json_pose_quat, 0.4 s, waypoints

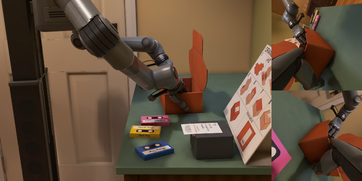R 493 -111 28, 54 7 -84, -2 100 7, 9, tips 16 34 123, 25 59 124, 6 59 124, -14 60 120. L 497 106 29, 53 -6 -85, 1 100 -7, 46, tips 16 -15 124, 26 -78 125, 6 -78 125, -15 -78 121. Base. Camera 243 -1476 544, 4 95 -31, 100 -6 -4
{"right": {"position": [0.493, -0.111, 0.028], "rotation": [0.281, -0.001, 0.959, 0.038], "gripper": 0.009, "thumb": [0.016, 0.034, 0.123], "index": [0.025, 0.059, 0.124], "middle": [0.006, 0.059, 0.124], "ring": [-0.014, 0.060, 0.120]}, "left": {"position": [0.497, 0.106, 0.029], "rotation": [0.274, -0.004, 0.961, -0.033], "gripper": 0.046, "thumb": [0.016, -0.015, 0.124], "index": [0.026, -0.078, 0.125], "middle": [0.006, -0.078, 0.125], "ring": [-0.015, -0.078, 0.121]}, "base": [0.000, 0.000, 0.000]}

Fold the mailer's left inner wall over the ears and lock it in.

{"right": {"position": [0.494, -0.113, 0.023], "rotation": [0.282, -0.002, 0.959, 0.037], "gripper": 0.041, "thumb": [0.017, 0.015, 0.123], "index": [0.026, 0.077, 0.124], "middle": [0.006, 0.077, 0.124], "ring": [-0.016, 0.080, 0.121]}, "left": {"position": [0.498, 0.107, 0.015], "rotation": [0.286, -0.003, 0.958, -0.020], "gripper": 0.047, "index": [0.026, -0.079, 0.125], "ring": [-0.016, -0.078, 0.121]}}
